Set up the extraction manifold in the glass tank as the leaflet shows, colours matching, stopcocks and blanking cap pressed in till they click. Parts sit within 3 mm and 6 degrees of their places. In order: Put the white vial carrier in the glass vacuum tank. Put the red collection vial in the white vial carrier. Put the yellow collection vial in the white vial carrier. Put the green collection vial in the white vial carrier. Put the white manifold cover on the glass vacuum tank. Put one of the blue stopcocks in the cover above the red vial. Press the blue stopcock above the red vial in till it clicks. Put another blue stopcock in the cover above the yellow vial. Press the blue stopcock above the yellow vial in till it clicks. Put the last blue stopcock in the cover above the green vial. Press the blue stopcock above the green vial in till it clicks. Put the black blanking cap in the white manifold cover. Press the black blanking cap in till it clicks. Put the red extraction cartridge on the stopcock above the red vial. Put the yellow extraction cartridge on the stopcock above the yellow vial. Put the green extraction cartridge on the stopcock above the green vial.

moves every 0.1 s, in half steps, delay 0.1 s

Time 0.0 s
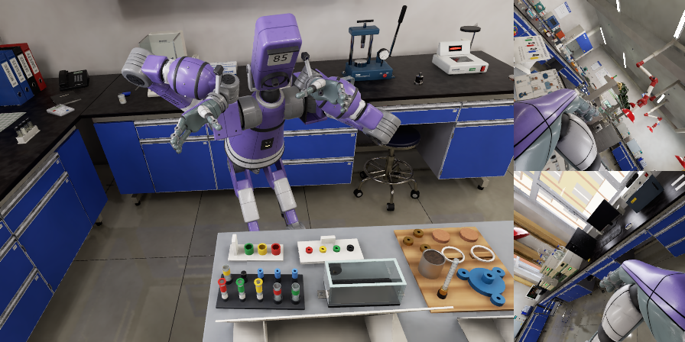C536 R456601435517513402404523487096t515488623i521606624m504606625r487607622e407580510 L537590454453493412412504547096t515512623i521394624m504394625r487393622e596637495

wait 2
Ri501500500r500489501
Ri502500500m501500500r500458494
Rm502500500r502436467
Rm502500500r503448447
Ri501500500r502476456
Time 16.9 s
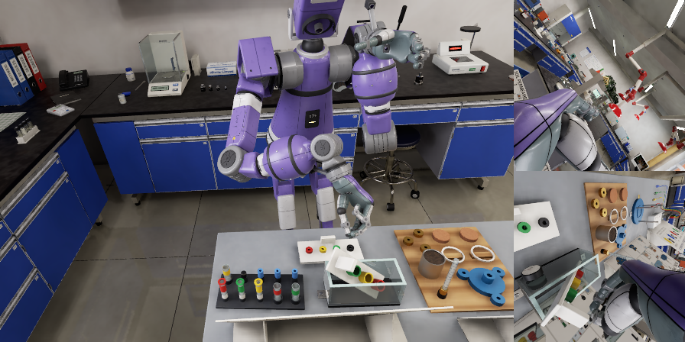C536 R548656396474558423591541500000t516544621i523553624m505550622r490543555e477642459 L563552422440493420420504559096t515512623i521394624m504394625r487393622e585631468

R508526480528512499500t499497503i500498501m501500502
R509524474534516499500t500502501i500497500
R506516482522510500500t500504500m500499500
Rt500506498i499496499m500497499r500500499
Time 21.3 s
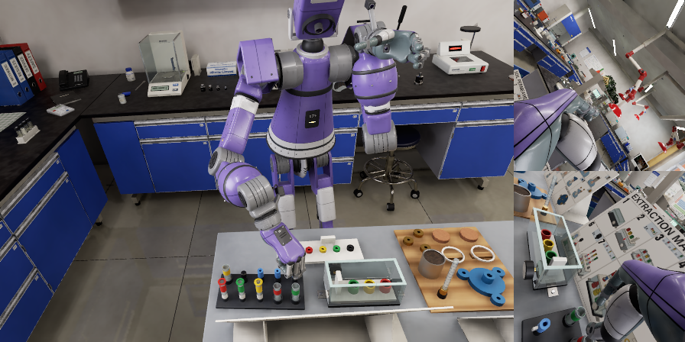C536 R508675385497600498564501423016t515525624i515569625m507544574r490540566e467648469 L563552422440493420420504559096t515512623i521394624m504394625r487393622e585631468

R470514495508520488500
R478512496506514492500
R490506498502506496500
hold
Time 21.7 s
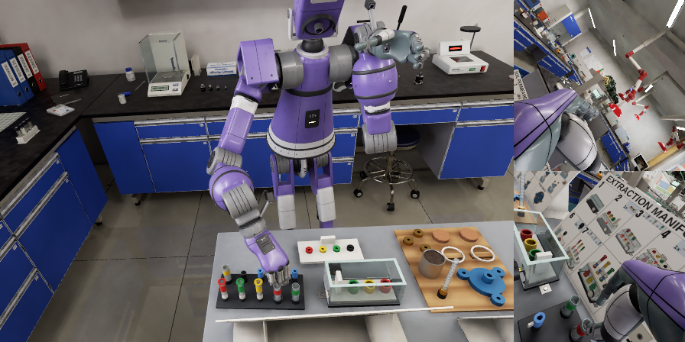C536 R501678384507600504552500415017t515524624i515569625m507544574r490540566e466649470 L563552422440493420420504559096t515512623i521394624m504394625r487393622e585631468

R500500500
hold
R500504500
R500520500
R500536500
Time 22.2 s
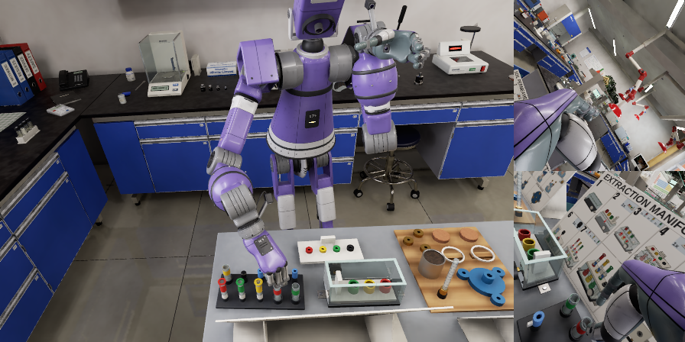C536 R501679384508600504551500414017t515524624i515569625m507544574r490540566e466649471 L563552422440492420420504559096t515512623i521394624m504394625r487393622e585631468

R500542500
R500538500t500503500i500498500
R500526502500502500500t500505500i500496500
R500512502
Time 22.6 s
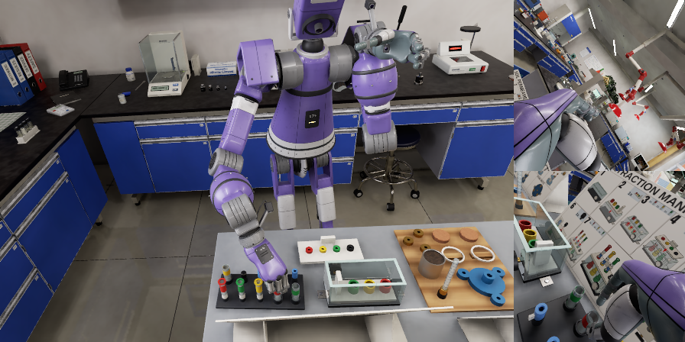C536 R501687384508600505551500414016t515525624i515569625m507544574r490540566e467651472 L563552422440493420420504559096t515512623i521394624m504394625r487393622e585631468

R500504500t500504500i500496500
Rt500504500i500496500
Ri500496500
Rt500504500i500496500
